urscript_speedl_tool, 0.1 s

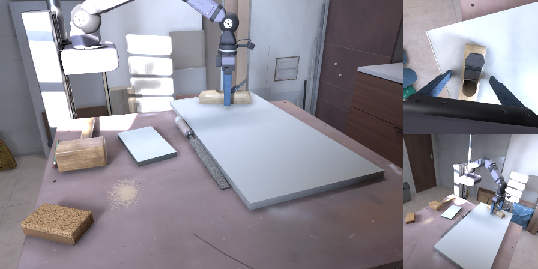R 93 365 1113, -1 100 0, -4 0 -100, 117. Camera 402, 0 43 90, 100 1 0

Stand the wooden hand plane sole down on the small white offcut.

speedl(in_tool([0.000, 0.000, 0.000, 0.00, 0.00, 0.00]), a=5)
rq_move(102)
